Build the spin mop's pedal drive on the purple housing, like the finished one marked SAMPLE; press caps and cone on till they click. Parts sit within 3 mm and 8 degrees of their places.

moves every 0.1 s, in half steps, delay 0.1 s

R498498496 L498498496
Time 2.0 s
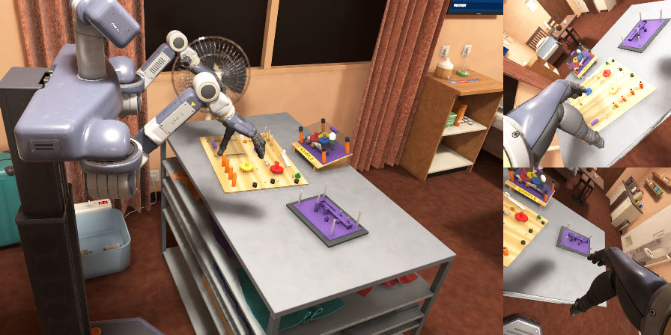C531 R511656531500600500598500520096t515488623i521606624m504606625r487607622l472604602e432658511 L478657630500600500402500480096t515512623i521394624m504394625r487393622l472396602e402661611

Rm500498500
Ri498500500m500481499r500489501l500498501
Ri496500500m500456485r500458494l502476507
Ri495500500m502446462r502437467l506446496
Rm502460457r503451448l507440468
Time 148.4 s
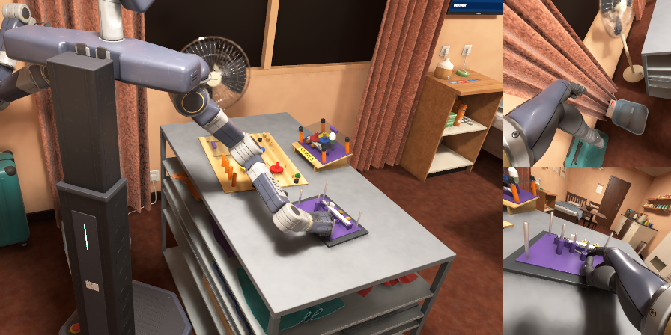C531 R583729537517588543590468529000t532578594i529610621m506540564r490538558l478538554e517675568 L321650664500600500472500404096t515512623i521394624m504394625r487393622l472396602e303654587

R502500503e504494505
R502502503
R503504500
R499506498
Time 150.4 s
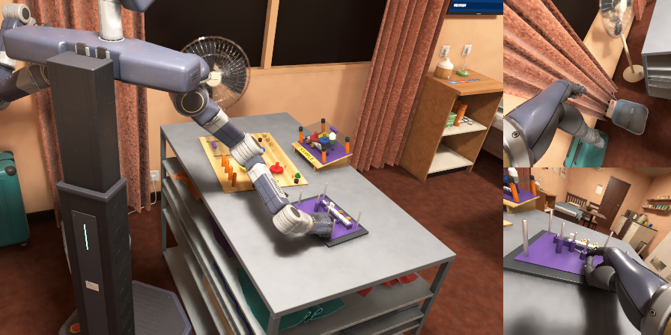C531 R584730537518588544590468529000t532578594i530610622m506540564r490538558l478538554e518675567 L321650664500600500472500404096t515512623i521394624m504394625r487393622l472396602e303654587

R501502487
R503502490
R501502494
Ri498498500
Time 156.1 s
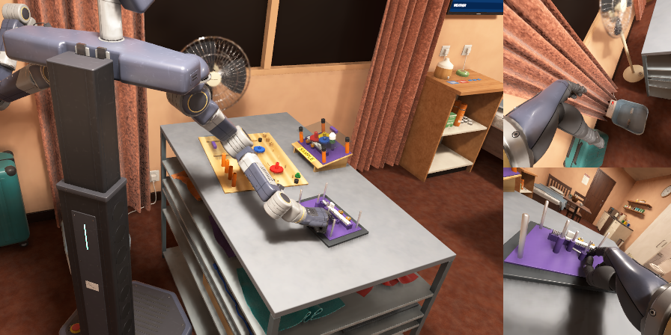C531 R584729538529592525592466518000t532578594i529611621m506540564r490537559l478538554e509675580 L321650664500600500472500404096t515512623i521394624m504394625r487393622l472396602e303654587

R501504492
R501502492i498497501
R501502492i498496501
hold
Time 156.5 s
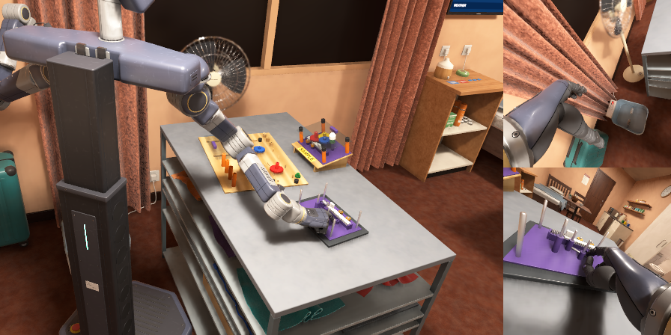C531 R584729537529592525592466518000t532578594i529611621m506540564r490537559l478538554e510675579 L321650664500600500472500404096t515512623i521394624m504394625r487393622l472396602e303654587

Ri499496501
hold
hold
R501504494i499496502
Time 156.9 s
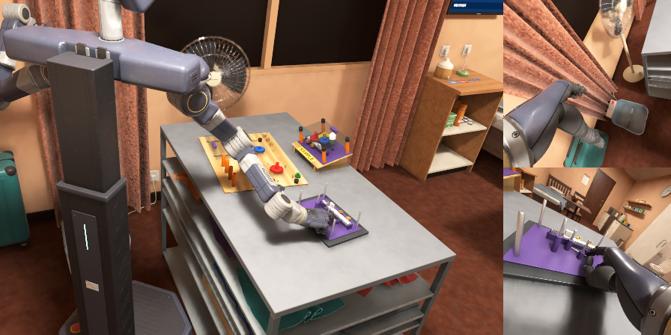C531 R585730537529592525592466518000t532578594i529610621m506540564r490537559l478538554e510675579 L321650664500600500472500404096t515512623i521394624m504394625r487393622l472396602e303654587

R500504493
R500502493
R501502492i498495502
hold
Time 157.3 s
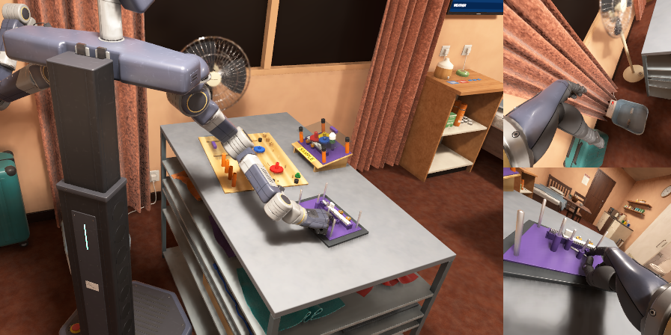C531 R585730536530592525592466518000t532578594i529610621m506540564r490537559l478538554e510675579 L321650664500600500472500404096t515512623i521394624m504394625r487393622l472396602e303654587

hold
R499504496
Ri498495501
hold
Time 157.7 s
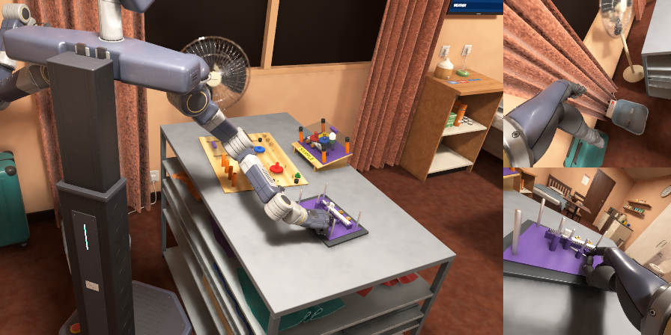C531 R585730536530592525592466518000t532578594i529610621m506540564r490537559l478538554e510675578 L321650664500600500472500404096t515512623i521394624m504394625r487393622l472396602e303654587

hold
R500502497i497495502
R500498497i497494502
R500496500
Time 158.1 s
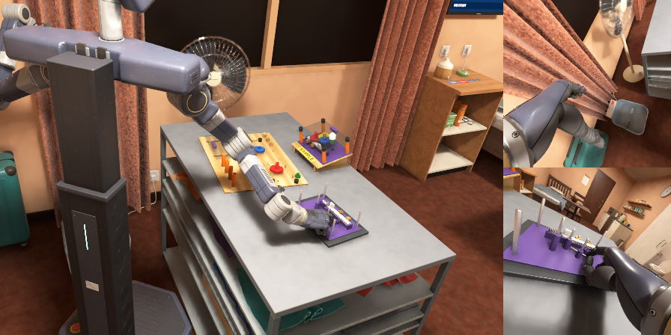C531 R585729536530592525592466518000t532578594i529609621m506540564r490537559l478538554e510675578 L321650664500600500472500404096t515512623i521394624m504394625r487393622l472396602e303654587

R500496503i498496502
R499498506i499498501e500492510
R498498511i500499501
R499500516i501500500
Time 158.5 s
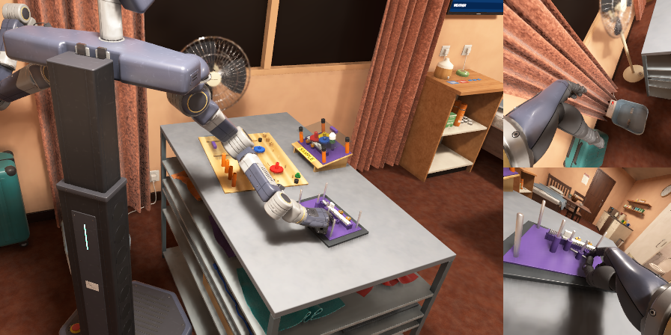C531 R584728537529592524592466518000t532578594i527606623m506540564r490537559l478538554e510674580 L321650664500600500472500404096t515512623i521394624m504394625r487393622l472396602e303654587

R499502513i501501500
R499504508
R500506503i501501500
R500506500i501500500
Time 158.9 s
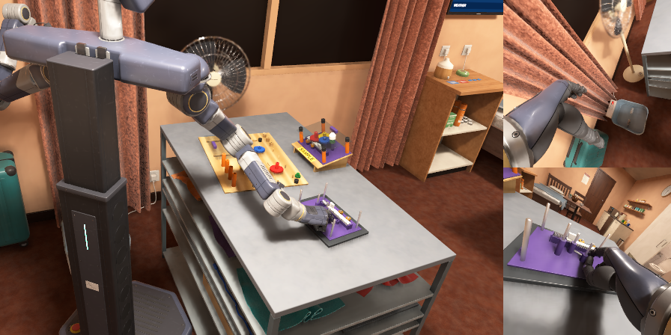C531 R584729539529592524592466518000t532578594i528609622m506540564r490537559l478538554e508674582 L321650664500600500472500404096t515512623i521394624m504394625r487393622l472396602e303654587

R500506497i501500500
Ri501500500
Ri501499500
hold
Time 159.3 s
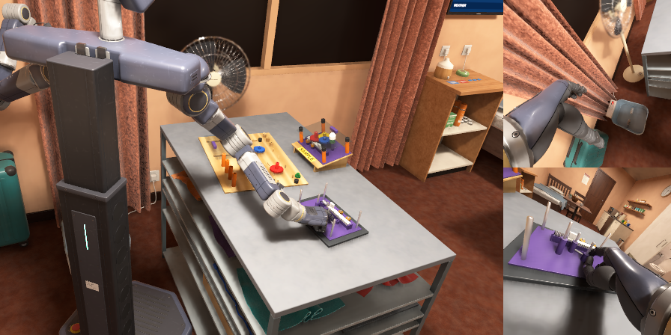C531 R584730539529592525592466518000t532578594i529612621m506540564r490537559l478538554e508674581 L321650664500600500472500404096t515512623i521394624m504394625r487393622l472396602e303654587

R500502500
Ri500497501
hold
Ri500496501
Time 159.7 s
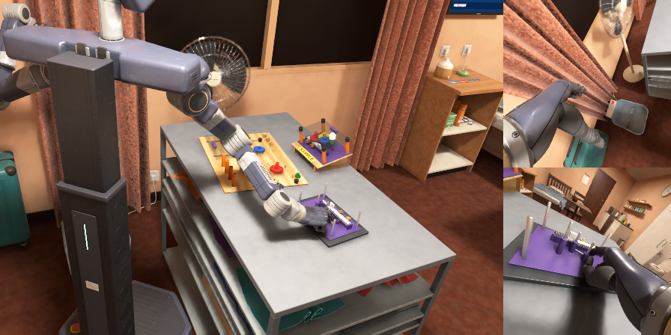C531 R584730539529592525592466518000t532578594i529611621m506540564r490537559l478538554e508674582 L321650664500600500472500404096t515512623i521394624m504394625r487393622l472396602e303654587

hold
Ri499496501
hold
Ri499496502
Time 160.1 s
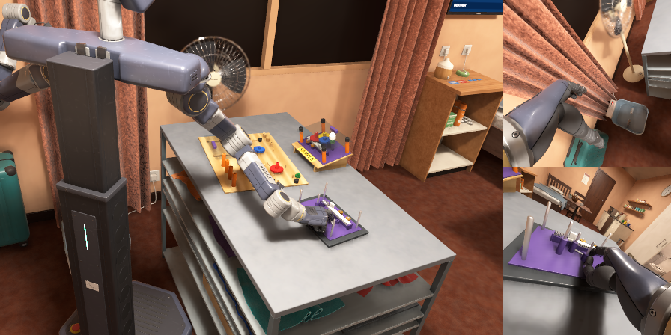C531 R584730539529592525592466518000t532578594i529610621m506540564r490537559l478538554e508674582 L321650664500600500472500404096t515512623i521394624m504394625r487393622l472396602e303654587

Ri499495502
hold
Ri499496502
hold
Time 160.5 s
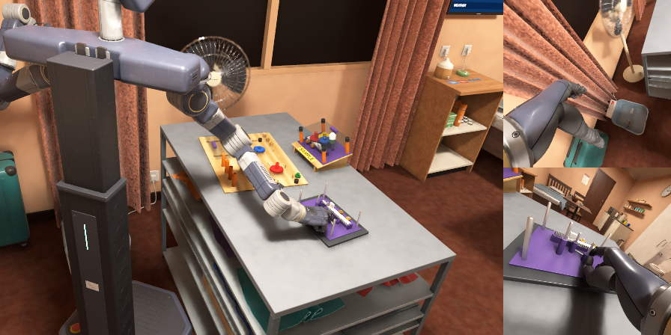C531 R584730540529592525592466518000t532578594i529610621m506540564r490537559l478538554e508674582 L321650664500600500472500404096t515512623i521394624m504394625r487393622l472396602e303654587

hold
R499504496i500496501
R498504491
hold
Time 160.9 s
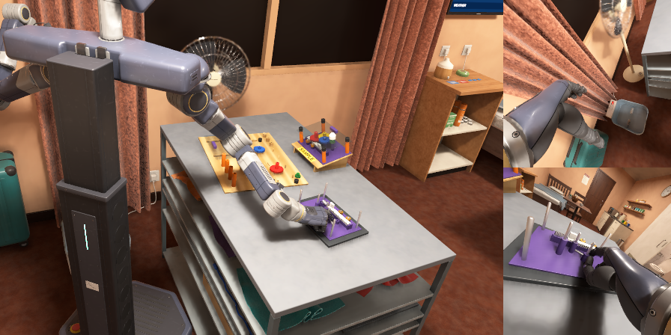C531 R584730539529592525592466518000t532578594i529610621m506540564r490537559l478538554e508675581 L321650664500600500472500404096t515512623i521394624m504394625r487393622l472396602e303654587

R498502491
R498500491i499498501
R497500492i499499500
hold
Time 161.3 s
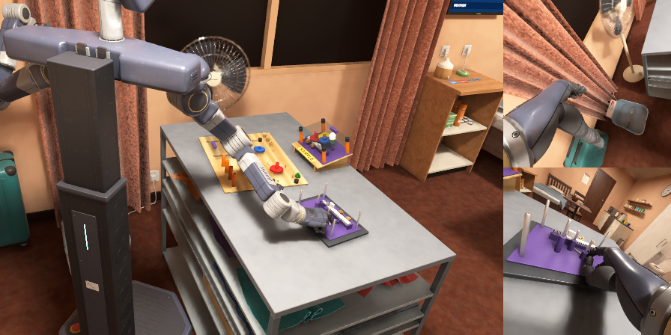C531 R584730538529593524592466518000t532578594i529608622m506540564r490537559l478538554e508675580 L321650664500600500472500404096t515512623i521394624m504394625r487393622l472396602e303654587

hold
hold
R500500497i500501500
R500494497i501501500
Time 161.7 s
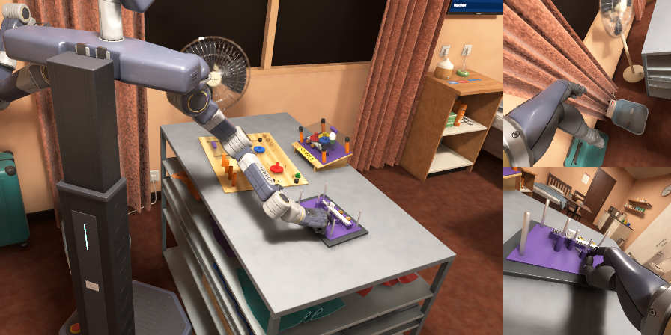C531 R583730537529593524592466518000t532578594i528608622m506540564r490537559l478538554e508675580 L321650664500600500472500404096t515512623i521394624m504394625r487393622l472396602e303654587

R502480499
R502460499i500501500e510486510
R500444497i500501500e512482513
R502444499e511484512
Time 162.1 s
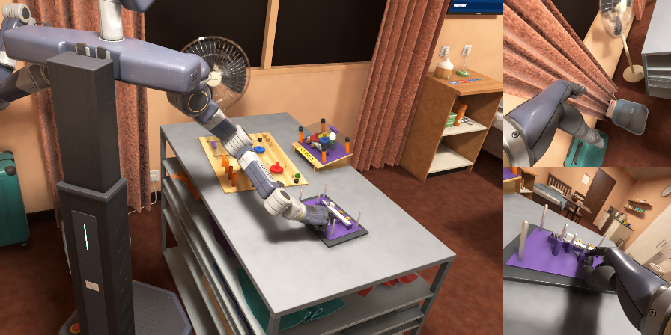C531 R584724537529593524592466518000t532578594i529610621m506540564r490537559l478538554e510673582 L321650664500600500472500404096t515512623i521394624m504394625r487393622l472396602e303654587

R502466499
hold
hold
hold
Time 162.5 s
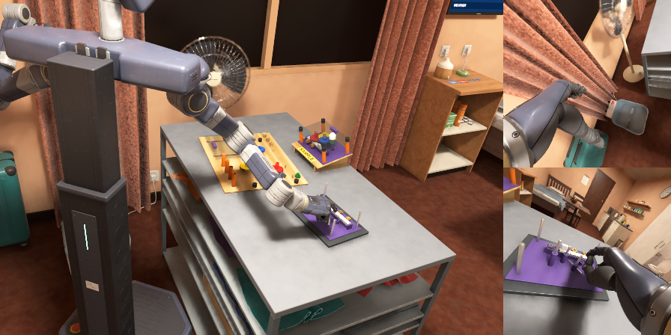C531 R584718537529593524592466518000t532578594i529610621m506540564r490537559l478538554e511672583 L321650664500600500472500404096t515512623i521394624m504394625r487393622l472396602e303654587

Rt500497504i499500500
R499500498t499480520i495499501m500501502r500501501
Rt493452531i491497502m500501505l501500502
Rt486427524i491496502m501502508r500501504
Rt486438510i492496501r500501504l501501504
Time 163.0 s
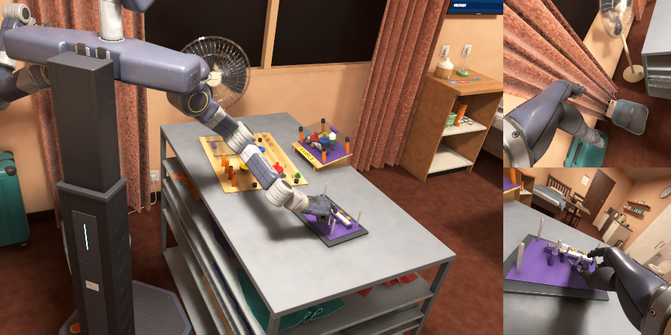C531 R584718538529593524592466518014t529546621i522609623m506541567r490538560l478538555e511672583 L321650664500600500472500404096t515512623i521394624m504394625r487393622l472396602e303654587

Rt489457498m500502505
Rt494479496m500502503r500500502l500501503
Rr500500502
Rr500501501
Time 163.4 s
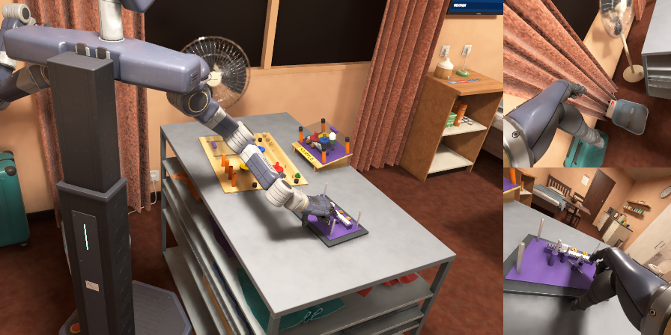C531 R584718537529593524592466518069t515490624i516605623m506543574r490539564l478539559e511672583 L321650664500600500472500404096t515512623i521394624m504394625r487393622l472396602e303654587

Rr500501501
R502498499t500507501i499493502r500501501
R508480501498504504500t500515501i499483499
R519462506495510506500t500515498i500483496
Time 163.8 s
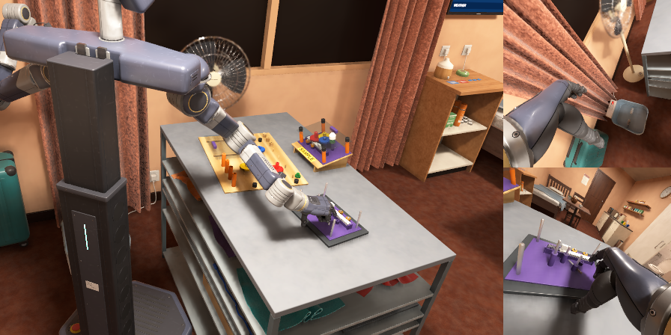C531 R585715538528593523593468516053t515499624i515592624m506544574r490540565l479539560e511671584 L321650663500600500472500404096t515512623i521394624m504394625r487393622l472396602e303654587

R527470510489518513500t500512493i500487490
R531488512487524519500t501512485i501488485
R530498510487528522500t501510485i501489488
R526500508488528524500t501512490i501490494e506456535
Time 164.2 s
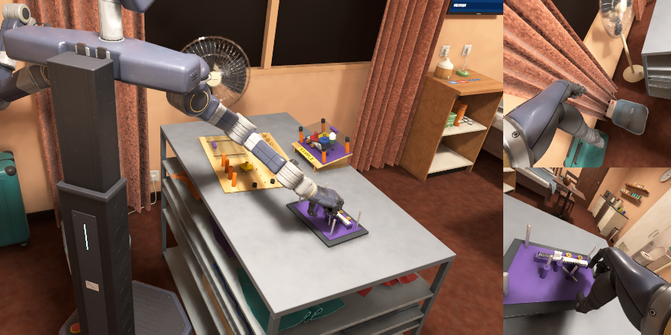C531 R590713540519598512598481503031t516514611i516576609m506544574r490540566l479539560e511664591 L321650664500600500472500404096t515512623i521394624m504394625r487393622l472396602e303654587

R522502506488528524500t501512496i501491499e511452532
R519506506488528524500i501489500
R515520504490522520500t501509499i501494499
R511530502492514513500i501495500
